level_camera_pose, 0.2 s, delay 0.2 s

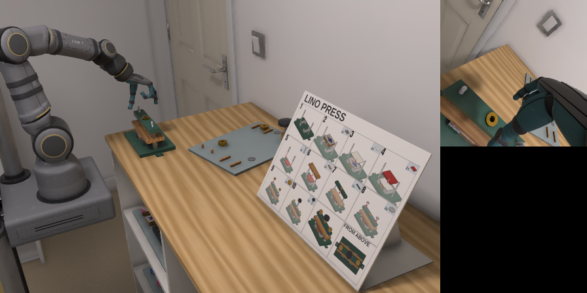R -286 564 1534, 0 100 -1, 92 1 40, 52, tips 12 -7 104, 13 78 105, 5 37 62. Base. Camera 1652, -3 43 90, 100 7 0
R429641633500600499592501540052t500500500i500500500m500500500 B500500500

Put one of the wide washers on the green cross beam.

R448642623500600499595500531035t500511492i501487487m500500501
